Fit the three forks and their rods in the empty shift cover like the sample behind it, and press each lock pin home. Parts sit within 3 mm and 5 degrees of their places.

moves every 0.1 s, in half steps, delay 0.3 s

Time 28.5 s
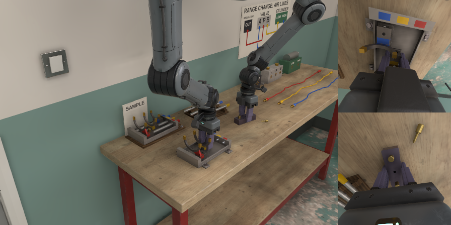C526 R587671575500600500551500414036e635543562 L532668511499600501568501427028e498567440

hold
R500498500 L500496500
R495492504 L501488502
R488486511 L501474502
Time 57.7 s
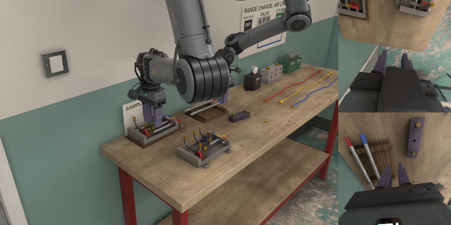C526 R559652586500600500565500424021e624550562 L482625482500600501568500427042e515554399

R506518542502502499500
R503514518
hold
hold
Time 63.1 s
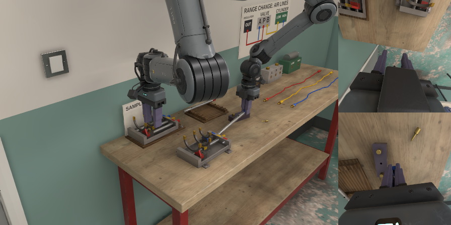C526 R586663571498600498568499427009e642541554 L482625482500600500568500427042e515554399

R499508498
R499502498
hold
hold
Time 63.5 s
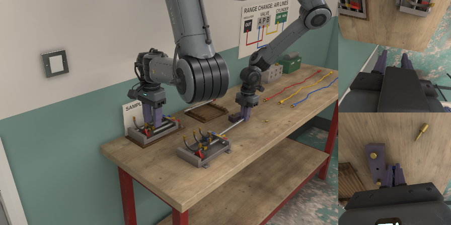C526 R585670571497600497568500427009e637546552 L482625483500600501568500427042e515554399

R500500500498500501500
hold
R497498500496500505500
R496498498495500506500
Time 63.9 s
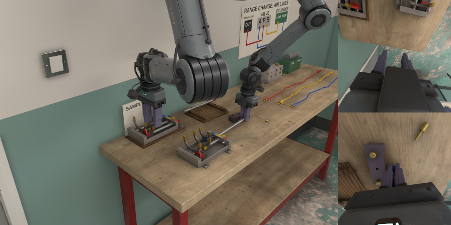C526 R585670571497600497568500427008e637546552 L482625482500600501568500427042e515554399

R499498498495500506500
R499498498
R499498498497500502500
hold
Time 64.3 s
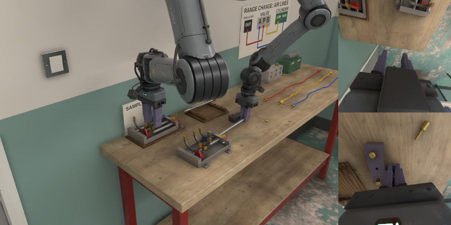C526 R584670570495600495568500427009e637546552 L482625482500600501568500427042e515554399

hold
hold
R500498500504500505500
R501498502510498510500
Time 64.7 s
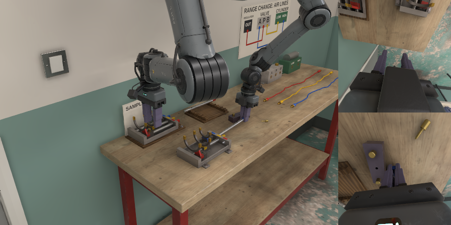C526 R584670570493600493568500427008e637546552 L482625482500600501568500427042e515554399

R501498502516498515500
R498498501520498520500
R498496501524498522500
R497496502524498522500
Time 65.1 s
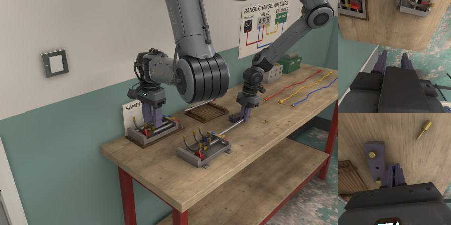C526 R584670570489599499569507427008e639545551 L482625482500600501568500427042e515554399

R498496501524498522500
R498496501524496522500
R498496501524496522500
R497496502525498524500
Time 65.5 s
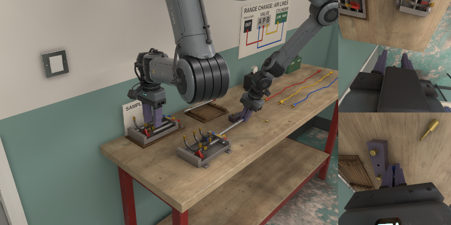C526 R584670571473595516566530432008e645542546 L482625482500600501568500427042e515554399

R498496501524498522500
R500494500523498521500
R498494501517498517500
R498496501511498514500
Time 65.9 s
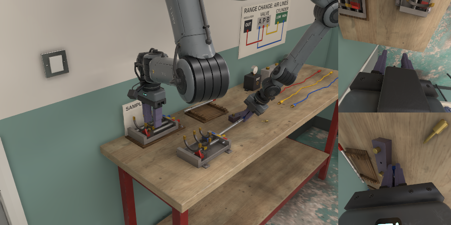C526 R583669571457584532561553441008e646542539 L482625482500600500568500427042e515554399

R498498501501500512500
R500498500496500508500
R500498500496500505500
R500498500495500504500
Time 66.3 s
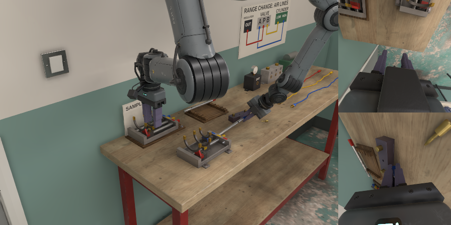C526 R583668571447575541554566449008e645545534 L482625482500600500568500427042e515554399

hold
hold
hold
R498498497
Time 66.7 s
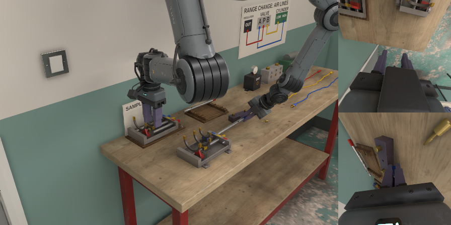C526 R583668571445574539553566447008e645545534 L482625482500600501568500427042e515554399

R495498494
R491500492
R491500492
R492498493
R491498492
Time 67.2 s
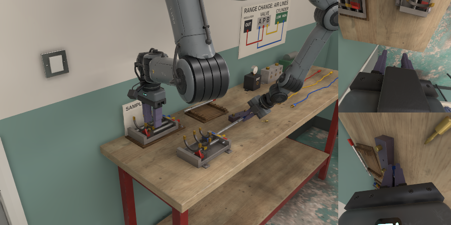C526 R582668571445574538553566447008e645545534 L482625483500600501568500427042e515554399

R490500490
hold
hold
R492500493
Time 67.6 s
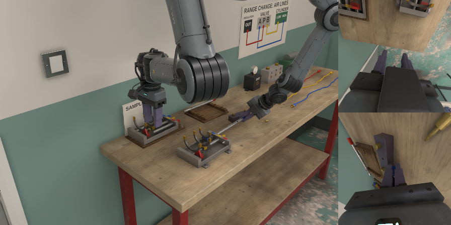C526 R582668570446574539553566447008e645545534 L482625483500600501568500427042e515554399

R495500496
R500500500498500504500
R502498503
hold
R502496503
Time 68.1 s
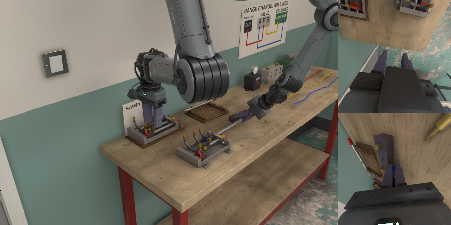C526 R582668570445574539553566447008e644545534 L482625483500600501568500427042e515554399

hold
hold
hold
R500500500497500502500
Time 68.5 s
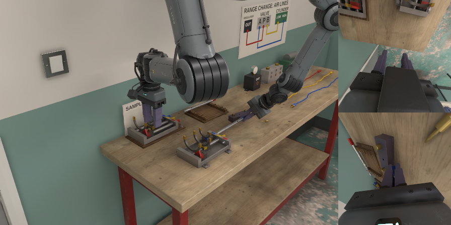C526 R582668571445574539552567447008e645545534 L482625482500600501568500427042e515554399

R499500498
R495498496
R491498492
R493498490
R494498492
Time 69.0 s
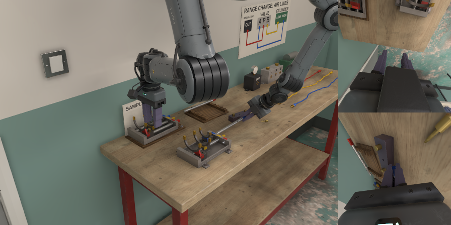C526 R582668571445574538552566446008e645545534 L482625483500600501568500427042e515554399

R495498496500500503500
hold
hold
R500500500
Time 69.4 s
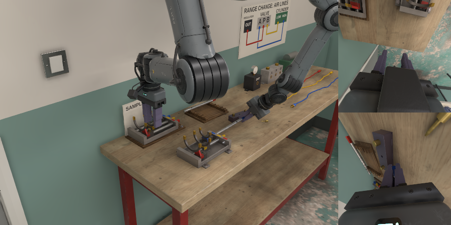C526 R581668569445574538552566446008e645545534 L482625482500600501568500427042e515554399

R499502498497500502500
R494504495
R488506491
R483504483497500502500
R479504478494500499500
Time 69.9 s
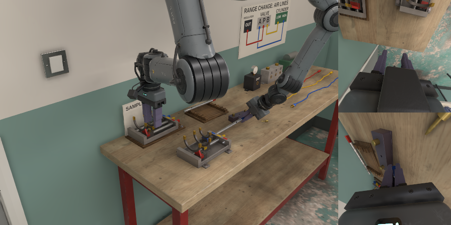C526 R580668569444574537552566446008e644545533 L482625482500600501568500427042e515554399

R473502473490500493500
R470500470485500486500
R469500468481502481500
R468502467480502480500
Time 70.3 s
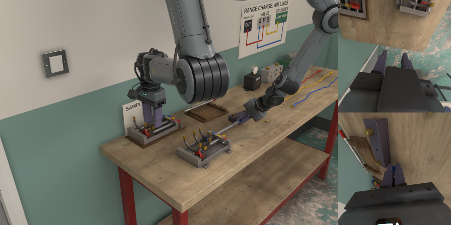C526 R576670565445576535552564444008e643547533 L482625482500600500568500427042e515554399

R466502468481502477500
R466500468481504474500
R468500467484504472500
R469502468484504472500e468526487
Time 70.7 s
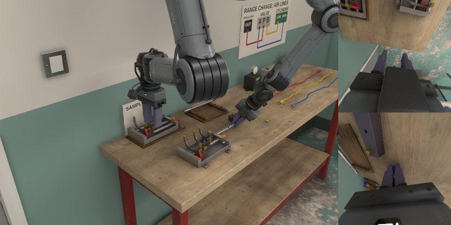C526 R569670558457587524560547436008e642547534 L482625482500600501568500427042e515554399

R469502465484504472500e461530484
R468502467484504472500
R468502467485502473500
R467502465488502474500
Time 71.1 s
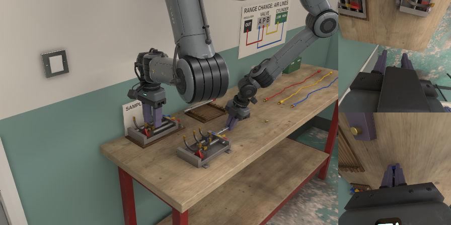C526 R562670550477596512566525429009e638550534 L482625483500600501568500427042e515554399

R467500465490502480500
R465500466493500488500
R467502469497500492500
R473500473
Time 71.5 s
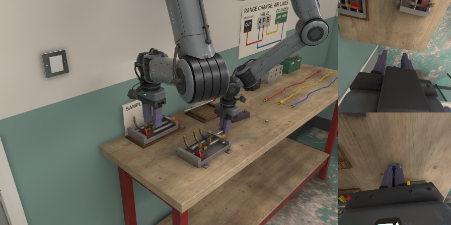C526 R555670543496600502568504427009e628557531 L482625483500600501568500427042e515554399

R480500480
R481500481
R479500478
R476500478
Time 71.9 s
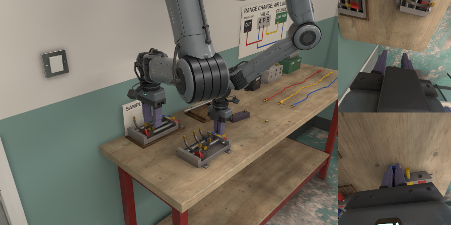C526 R549670538500600500568499427009e621560529 L482625482500600500568500427042e515554399

hold
hold
hold
R483500483
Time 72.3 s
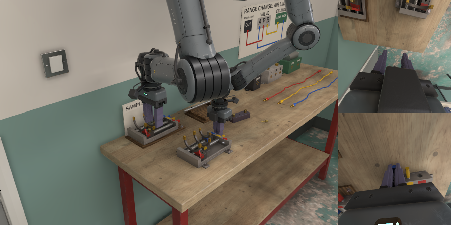C526 R549670537503600501568499427008e619561530 L483625483500600501568500427042e515554399

R489500488
R495500494
R501502502
R504502502496500505500
hold
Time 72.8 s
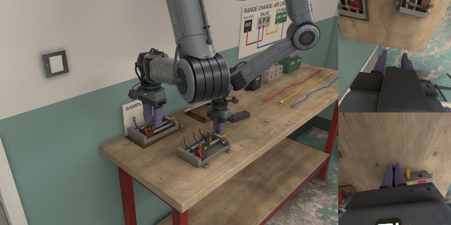C526 R549670537502600501568499427008e619561530 L482625483500600501568500427042e515554399

R502500503
hold
hold
R498500497498500501500
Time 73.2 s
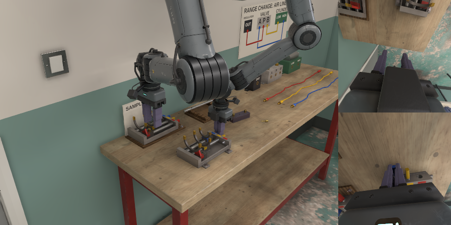C526 R550671538500600500568500427008e621560529 L482625482500600501568500427042e515554399

R495500494
R491500492
R489500488
R489500488
